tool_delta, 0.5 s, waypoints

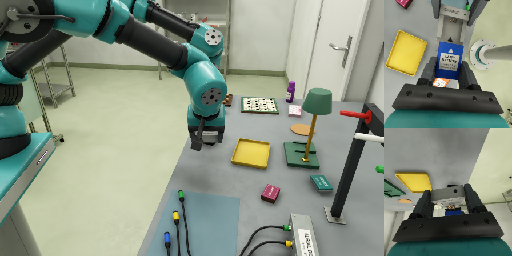R 35 379 658, 4 92 39, -100 1 8, 65. L 44 353 782, -5 81 -58, -100 0 8, 48. Camera 513, -1 48 88, 100 2 0

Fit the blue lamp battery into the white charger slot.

R500500500500500500490 L499498512500500500490
